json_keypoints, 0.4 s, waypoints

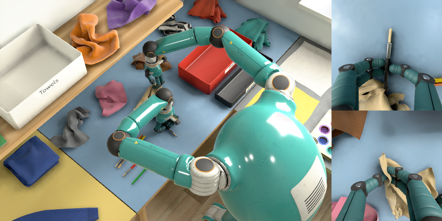R 632 -111 32, -3 1 -100, -100 1 3, 0, tips 0 -5 143, 12 6 145, -12 6 145. L 451 23 -1, 1 -1 -100, 10 100 -1, 8, tips 0 13 129, 12 -11 130, -12 -12 131. Base. Camera -264 768 1614, 39 -41 -82, -76 -65 -4
{"right": {"points": [635.5, -111.9, 151.7, 642.1, -110.8, 31.4, 622.1, -110.6, 32.0], "thumb": [0.0, -5.0, 143.1], "index": [11.5, 6.5, 144.9], "middle": [-11.5, 6.4, 145.0]}, "left": {"points": [450.4, 24.0, 119.2, 452.8, 36.6, -0.9, 450.1, 9.0, -0.7], "thumb": [0.0, 13.4, 129.3], "index": [11.5, -11.2, 130.4], "middle": [-11.5, -11.7, 130.8]}, "base": [0.0, 0.0, 0.000]}

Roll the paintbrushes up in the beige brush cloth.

{"right": {"points": [635.6, -111.8, 151.5, 642.2, -110.8, 31.3, 622.2, -110.6, 31.8], "thumb": [0.0, 3.9, 138.4], "index": [11.5, -2.1, 141.1], "middle": [-11.5, -2.6, 140.9]}, "left": {"points": [450.4, 24.4, 118.6, 452.4, 35.2, -1.5, 450.1, 11.4, -1.3], "thumb": [0.0, 11.4, 127.6], "index": [11.5, -8.5, 128.9], "middle": [-11.5, -8.6, 129.1]}, "base": [0.0, 0.1, 0.000]}
